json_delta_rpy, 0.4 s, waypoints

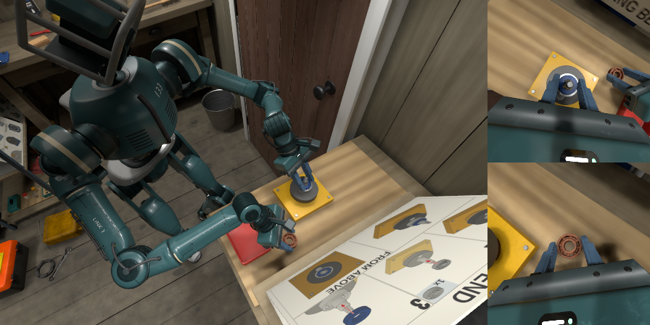R 590 -27 32, 52 19 -83, 34 -94 0, 46. L 562 131 109, 54 -10 -83, -20 -98 -1, 34. Base. Camera 666 -283 792, -37 46 -81, 84 53 -8

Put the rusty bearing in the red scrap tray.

{"right": {"position": {"x": -0.2, "y": 0.0, "z": 0.2}, "grip": 0.33}, "left": {"position": {"x": -0.7, "y": -0.1, "z": 3.6}, "rotation": {"roll": -0.2, "pitch": -0.3, "yaw": 0.0}, "grip": 0.53}, "base": {"forward": 0.1, "left": 0.0, "turn_left": 0.0}}
